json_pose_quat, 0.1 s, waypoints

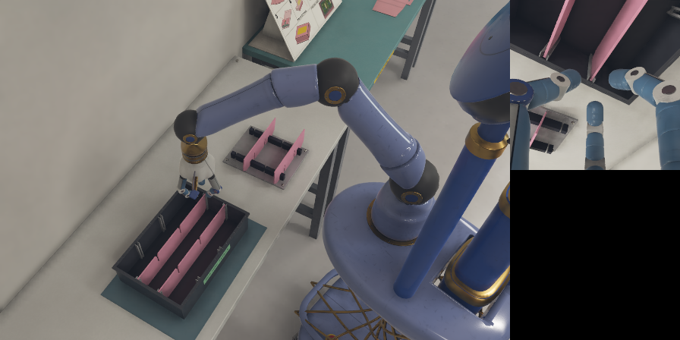R 473 307 126, 3 -4 -100, 97 23 2, 32, tips 0 -24 146, 20 12 146, -21 12 146. Camera -152 764 1197, 42 -44 -79, -72 -69 0
{"arm": {"position": [0.473, 0.307, 0.126], "rotation": [0.022, 0.619, 0.785, -0.005], "gripper": 0.032, "thumb": [0.000, -0.024, 0.146], "index": [0.020, 0.012, 0.146], "middle": [-0.021, 0.012, 0.146]}}

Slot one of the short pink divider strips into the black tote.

{"arm": {"position": [0.492, 0.188, 0.125], "rotation": [0.027, 0.620, 0.784, -0.010], "gripper": 0.031, "index": [0.020, 0.012, 0.147], "middle": [-0.020, 0.012, 0.146]}}
